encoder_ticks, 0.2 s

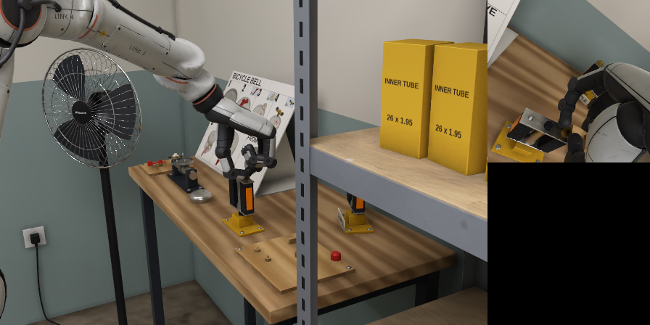R joints -13 18 95 -51 52 52, 711 66 121, 0 0 -100, 85 -52 0, 0, tips 13 55 154, 37 75 156, 9 64 104, -14 58 94, -31 57 84. Torso joints 441. Camera -137 -647 506, 73 62 -30, 64 -77 -4
1904,2247,3134,1472,2641,2641,0,13,55,154,37,75,156,9,64,104,-14,58,94,-31,57,84,441

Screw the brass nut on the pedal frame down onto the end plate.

1904,2248,3134,1472,2642,2641,0,17,58,153,34,73,155,9,64,104,-14,58,93,-30,57,84,441
